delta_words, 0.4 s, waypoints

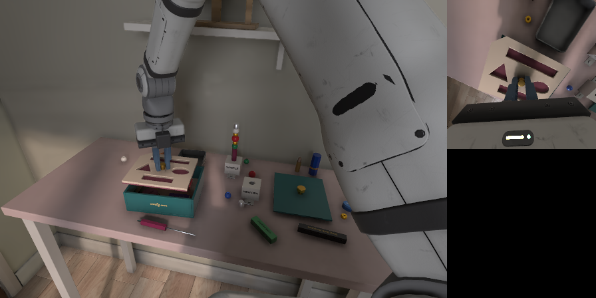R -147 370 546, -3 100 3, 92 1 40, 14. Base. Camera 468, 2 50 87, 100 -4 0

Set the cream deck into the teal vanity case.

R right 10 down 2 near 8 tipaway 3 tipleft 2 close 5 B500500500
